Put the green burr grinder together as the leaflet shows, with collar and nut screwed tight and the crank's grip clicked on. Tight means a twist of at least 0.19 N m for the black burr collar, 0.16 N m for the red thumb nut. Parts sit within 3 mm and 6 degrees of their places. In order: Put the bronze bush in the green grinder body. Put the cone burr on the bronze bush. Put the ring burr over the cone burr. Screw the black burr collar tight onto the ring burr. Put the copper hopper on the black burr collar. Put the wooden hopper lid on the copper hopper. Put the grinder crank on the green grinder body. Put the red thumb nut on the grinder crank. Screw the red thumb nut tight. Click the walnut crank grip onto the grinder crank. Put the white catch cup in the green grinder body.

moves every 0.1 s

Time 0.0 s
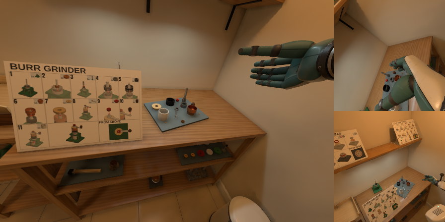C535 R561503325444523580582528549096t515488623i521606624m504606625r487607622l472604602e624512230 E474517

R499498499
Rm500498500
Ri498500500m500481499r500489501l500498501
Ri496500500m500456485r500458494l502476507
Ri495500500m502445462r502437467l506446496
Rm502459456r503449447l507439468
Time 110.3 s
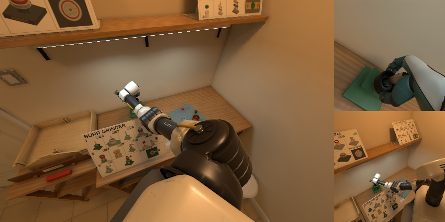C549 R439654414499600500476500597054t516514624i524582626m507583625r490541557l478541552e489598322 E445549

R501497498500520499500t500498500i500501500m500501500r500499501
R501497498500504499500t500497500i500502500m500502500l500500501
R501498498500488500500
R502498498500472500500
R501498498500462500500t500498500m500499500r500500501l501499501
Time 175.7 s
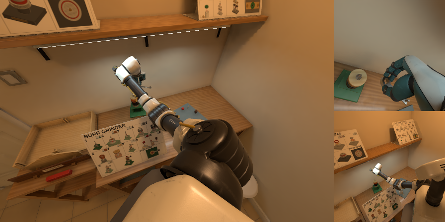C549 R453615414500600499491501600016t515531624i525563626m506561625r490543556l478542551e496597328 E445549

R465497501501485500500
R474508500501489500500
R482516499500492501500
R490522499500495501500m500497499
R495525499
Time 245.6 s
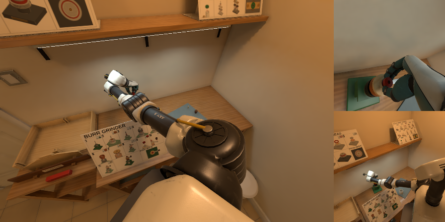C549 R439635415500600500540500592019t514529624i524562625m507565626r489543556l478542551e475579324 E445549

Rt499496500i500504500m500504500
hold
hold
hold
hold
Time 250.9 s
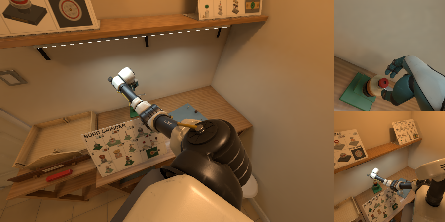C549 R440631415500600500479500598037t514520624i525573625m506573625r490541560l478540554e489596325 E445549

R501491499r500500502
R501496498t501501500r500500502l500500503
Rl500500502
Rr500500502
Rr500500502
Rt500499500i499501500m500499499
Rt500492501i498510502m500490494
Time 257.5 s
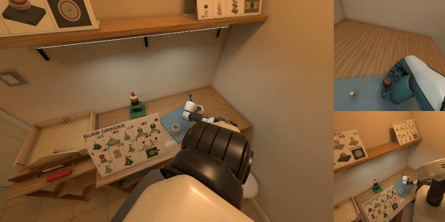C549 R568681409494591542599500514020t515522624i515572625m506543574r490541566l479539560e567605314 E445549

Rt500505500i499496500
hold
Ri500496500
Rt500504500i500495500
Rt500503500
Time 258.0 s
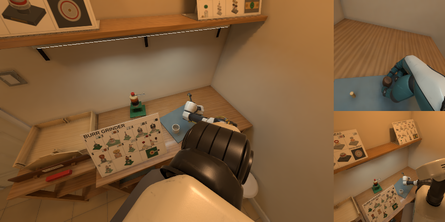C549 R568681409494591542599500514012t515528624i515567625m506543574r490541566l479539560e567605314 E445549

Rt500503500i500495500
Ri501496499
Rt501511497i502489497m500500498r500500498l500500498
Rt502519494i503482494m500500497r500500497l501500497
Rt502521493i503481493m500500497
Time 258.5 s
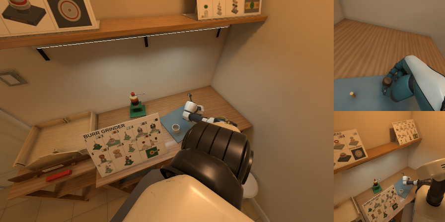C549 R568681409494591542599500514009t515530624i516564625m506543572r490541564l479539558e567605314 E445549

Rt502521493i503480493m500500497r500500497l501501497
Rm500500497r500500497
Rm500500497l500500498
Rm500500497r500500497l500500498
hold
Rm500500497r500501497l500501498
hold
Rm500500497r499501498l500501498
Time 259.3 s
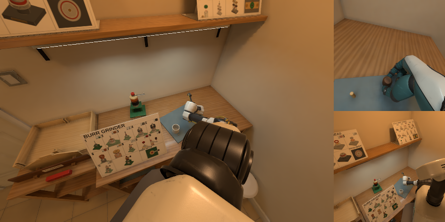C549 R568681409494591542599500514009t515530624i516564625m506543566r490541558l479540553e567605314 E445549

R499493499
R499484500
R492476501501497500500m500501499r500501499l500501499
R481471501500493500500
R468472502500488500500
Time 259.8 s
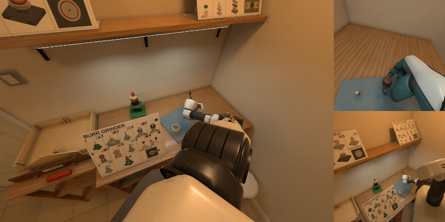C549 R565673410492590542598500518009t515530624i516564625m507544563r490542556l478542551e573598316 E445549

R457473504500484500500
R452476504500482500500
R450476505500481500500
R450477505500481500500
R450477505500482500500
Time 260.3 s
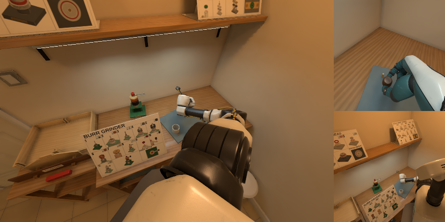C549 R541661412480590537588500548009t515530624i516564625m507544563r490542556l478542551e574594319 E445549

R450476505500482500500
R450476505500481500500
R451477505500481500500
R451477505500482500500
R450477505500482500500
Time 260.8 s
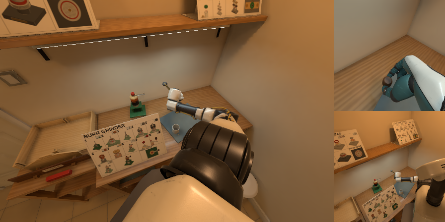C549 R515650414469591529568500574009t515530624i516564625m507544563r490542556l478542551e567598321 E445549

R450477505500482500500
R449477505500481501500
R450476505500481501500
R450476505500481500500
R451477505501482500500
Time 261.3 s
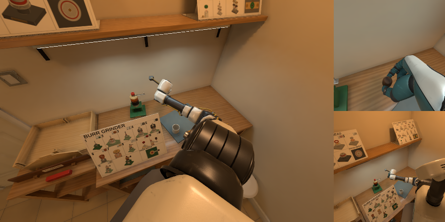C549 R489638417461591516539500592009t515530624i516564625m507544563r490542556l478542551e550605324 E445549

R451477505501482500500
R450477504500482500500
R453479504500482500500
R457483504500484500500
R469492503501488500500
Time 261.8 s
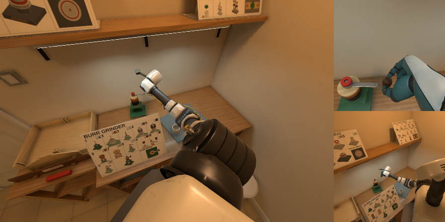C549 R465628419458591503509500600009t515530624i516564625m507544563r490542556l478542551e528606328 E445549

R483503500
R495509499500498500500
hold
hold
R501498498501500501500
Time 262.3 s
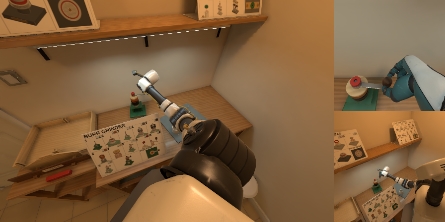C549 R460631420458591501503500600009t515530624i516564625m507544563r490542556l478542551e523606328 E445549

hold
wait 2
R500498499
hold
R500500499
hold
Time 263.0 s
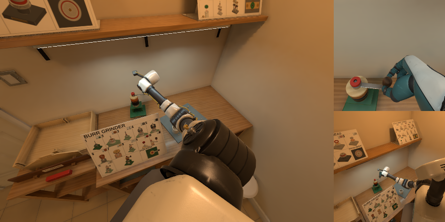C549 R460631420457590501503500600009t515530624i516564625m507544563r490542556l478542551e524606328 E445549

hold
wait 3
R501498498
R502498498
hold
hold
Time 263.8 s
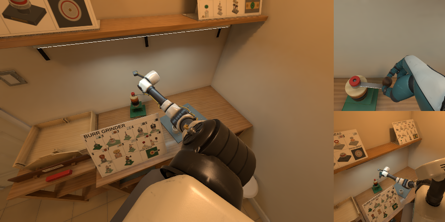C549 R460631420457590502503500600009t515530624i516564625m507544563r490542556l478542551e524606328 E445549

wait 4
R499498498
hold
hold
hold
R501499499
R501501499
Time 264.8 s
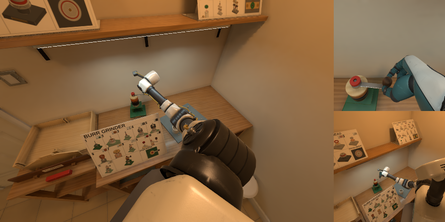C549 R460632420457590501503500600009t515530624i516564625m507544563r490542556l478542551e524606328 E445549

R500503499
R499504498
R499503498
R500503498
R500504499
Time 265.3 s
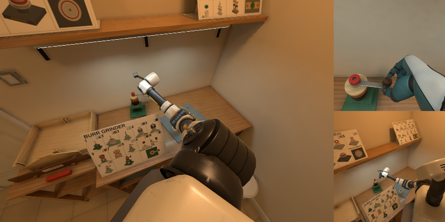C549 R460634420457590502503500600009t515530624i516564625m507544563r490542556l478542551e524607327 E445549

R500504499
R500504498
R500503498
R500504498
R500505498
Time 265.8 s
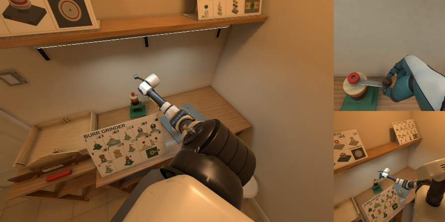C549 R460637420457590502503499600009t515530624i516564625m507544563r490542556l478542551e523607327 E445549

R499505498
R500498499500500500500
R499498499
R499499499
hold
hold
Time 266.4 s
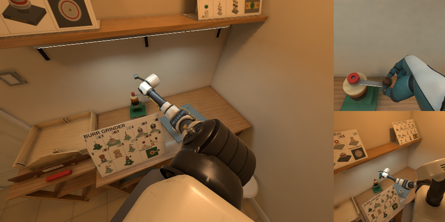C549 R460637420457590502503499600009t515530624i516564625m507544563r490542556l478542551e523607327 E445549

Rt503520493m500501500r500501499
R499499498
R499496497
R499494497
R499492498
R499492498
R499493498500500500500
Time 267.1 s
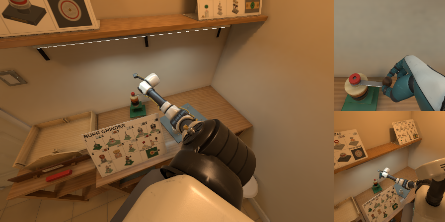C549 R460635419457590502503499600009t516530624i515564625m507545563r490543556l478542551e524607326 E445549

hold
R500497499
hold
hold
R500498498t501510497i501490497
Rt501500500i500499500
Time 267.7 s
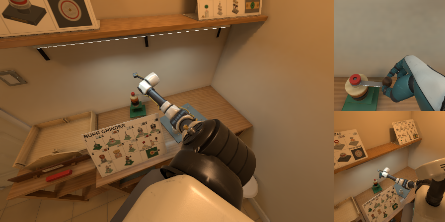C549 R460634419457590502503500600010t516530624i515565625m507545563r490543556l478542551e524607327 E445549

Rt500498500i500502500
Rt500496500i500504500
Rt500491500i500509500m500500502r500499502l500499501
Rt500491500i500509500m500499506r500497503l501498505
Rt500494500i500505500r500498506l500499503
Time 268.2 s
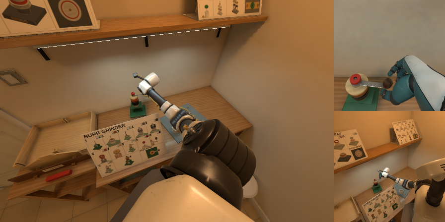C549 R460634419457590502503500600023t516521624i515573625m507545565r490542557l478541552e524607327 E445549

Rm500500506r500499504l501498505
R500495498m500500505l500499504
R500487498m500499505r500500502
R503479497500501499500t500491500i500508500r500500502
R511478490499505498500t500486500i500513500r500500502l501500502
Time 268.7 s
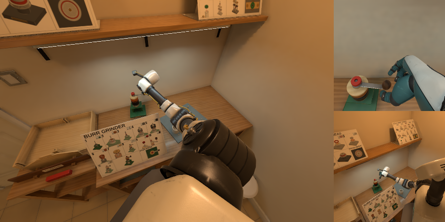C549 R461629419458591502504500600031t515515624i515579625m507543574r490540563l478539558e524606327 E445549

R521485481499510497500i500512500r500500502
R531500472498514496500r500500502
R538513467497517495500r500500502
R541520465497518495500
R540521466497518495500
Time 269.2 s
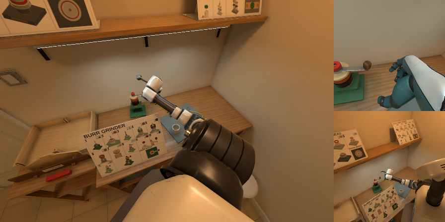C549 R478633405466594509532502595046t515505624i515588625m507543574r490540566l479539560e541610322 E445549

R540522465496518495500
R539521465495518495500
R539522465495518495500
R538522465495518496500
R539523464495518496500
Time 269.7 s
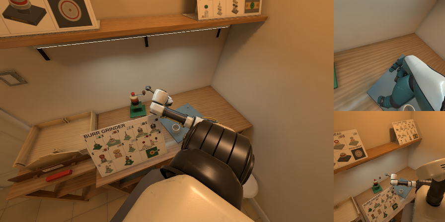C549 R499645387476597511560505580046t515505624i515588625m507543574r490540566l479539560e558610315 E445549

R538523464495517496500
R537524464494517496500
R535525464494517497500
R533526463495516498500
R529526465495515498500
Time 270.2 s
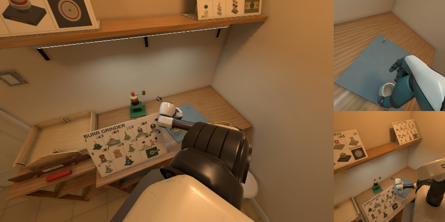C549 R517658369484598509581508558046t515505624i515588625m507543574r490540566l479539560e572606307 E445549

R520526473496511498500
R511525484498506499500
R504523492
R500518497
R498509500
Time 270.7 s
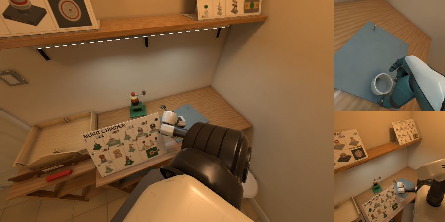C548 R522670363486599507585509551046t515505624i515588625m507543574r490540566l479539560e571612298 E445549

hold
hold
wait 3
R498499500
hold
hold
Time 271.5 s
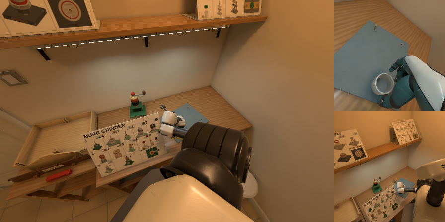C549 R522670363486599508585508551046t515505624i515588625m507543574r490540566l479539560e570613297 E445549

R499506500t500502500i500498500
R499513500t500506500i500496500
R499516499t500502500i500499500
R499514499
R499508499i500501500
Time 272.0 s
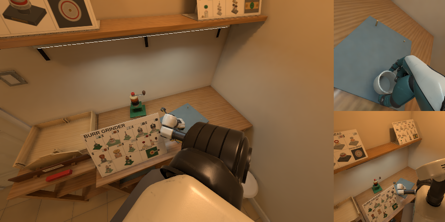C549 R522676363486599507585508551041t515508624i515586625m507543574r490540566l479539560e567617294 E445549

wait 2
Rt500506500i500495500
hold
Ri500495500
R499499500t500504500i500495500
Rt500504500i500495500
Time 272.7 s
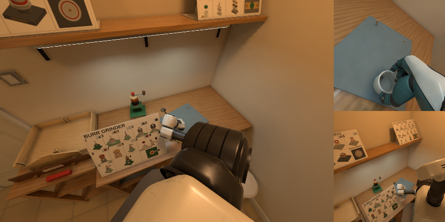C548 R522677363486599508585508551034t515513624i515580625m507543574r490540566l479539560e567617293 E445549

Rt500500501i500499500
Rt500505500i500495500m500500499r500500499l500500499
Rt501510499i501490499m500500497r500500497l500500497
Rt500513498i501487498l501500497
Rm500500497r500500497
Rt500514498i501486498m500500497r500500497l501501497
Rt501514498m500500497
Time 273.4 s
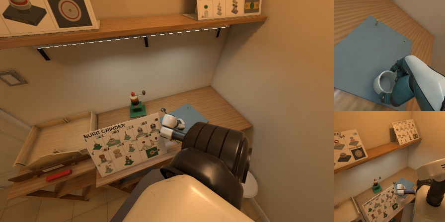C549 R522677363486599508585508551032t515514624i515579625m507543570r490540562l479539557e567617293 E445549

Rm500500497r500500497
Rm500500497r500500497l500500498
hold
Rm500500497r500501498l500500498
R499493500
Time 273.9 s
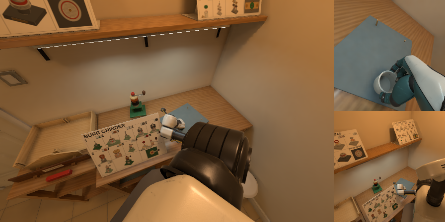C549 R522677363486599508585508551032t515514624i515579625m507544566r491540558l479540553e567617293 E445549

R499485500
R501478502500501500500m500501498r499501499l500501499
R503474505500504500500
R507473515500508500500
R512476528499514500500r500501499l500501499
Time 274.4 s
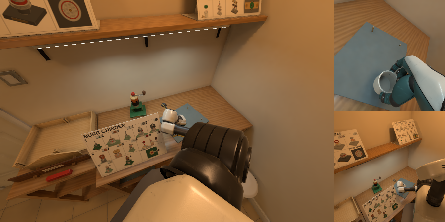C548 R524667367486599509588509546032t515514624i515579625m507545563r490542557l478541552e572609302 E445549

R516477537499517500500
R517474541500517499500
R517471542500516499500
R517470542500516500500
R516470539500514500500
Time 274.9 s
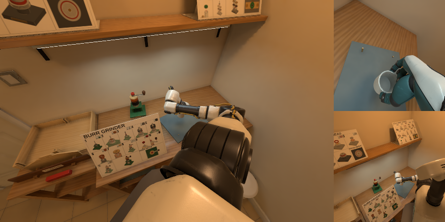C549 R533654387489599512598509518032t515514624i515579625m507545563r490543556l478542551e572590323 E445549

R514472535500513500500
R512476529500510500500
R509483520500507500500
R505489511500504499500
R502494504
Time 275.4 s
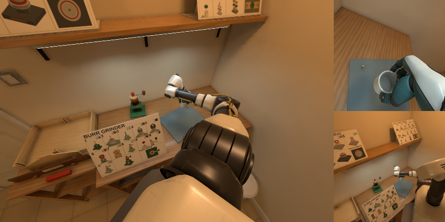C549 R538644400491599513600509503032t515514624i515579625m507545563r490543556l478542551e567587329 E445549

hold
hold
R499499498
hold
B500501501
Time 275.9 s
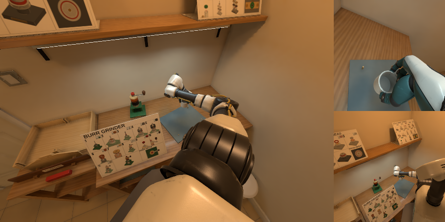C549 R539644401491599513600508502032t515514624i515579625m507545563r490543556l478542551e566588329 E445549

B504506510
B511515526
B517525543
B522533556
B525537564
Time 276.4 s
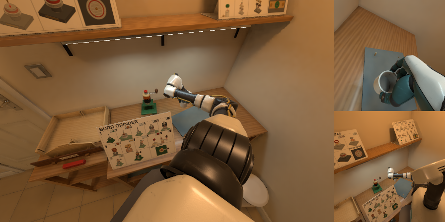C549 R537644400491599513600509502032t515514624i515579625m507545563r490543556l478542551e564588328 E445549

B524537563
B521533556
B517525543
B510514525
B505506513
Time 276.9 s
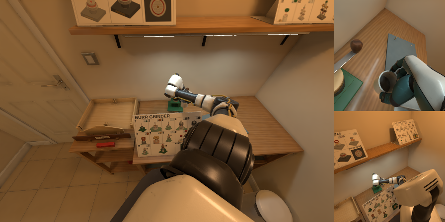C548 R540644402492599513600508502032t515514624i515579625m507545563r490543556l478542551e569587330 E445549

B509504516
B520508531
B531514547
B538518559
B540519563
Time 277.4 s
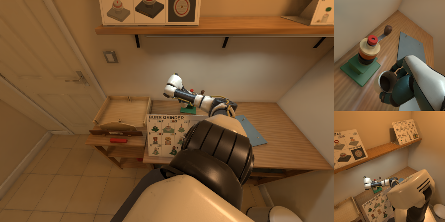C549 R537644401491599513600509502032t515514624i515579625m507545563r490543556l478542551e563589329 E445549

B539519562
B532516552
B523511537
B512505520
hold
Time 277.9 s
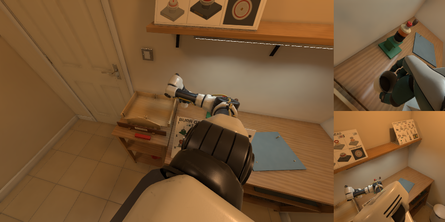C549 R540644401492599513600508502032t515514624i515579625m507545563r490543556l478542551e570587329 E445549

hold
hold
hold
hold
hold
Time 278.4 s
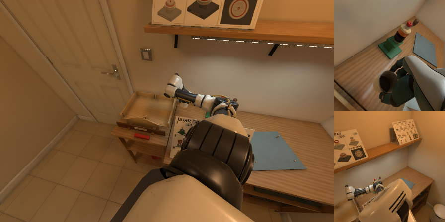C549 R538644401491599513600509502032t515514624i515579625m507545563r490543556l478542551e566588329 E445549

hold
R501498499
hold
hold
E495498
